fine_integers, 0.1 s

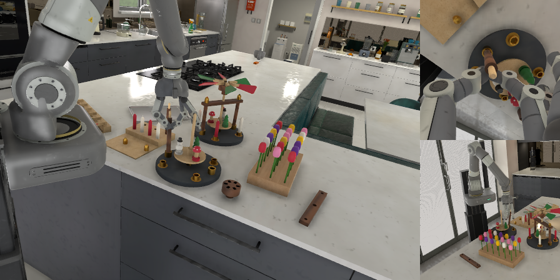R 458 159 146, 6 -1 -100, 96 -28 6, 0, tips 0 -12 172, 30 95 176, 0 5 174, -30 95 176. Base. Camera -23 -698 569, 56 71 -43, 82 -56 14
45792,15940,14606,24799,18534,613,0,0,-1174,17225,3034,9499,17602,0,483,17369,-3034,9479,17600,0,0,0

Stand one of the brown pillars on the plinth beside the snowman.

45821,15958,14653,24792,18530,631,0,0,-1988,17615,3034,12503,15700,0,831,17817,-3034,12481,15699,-2,0,2
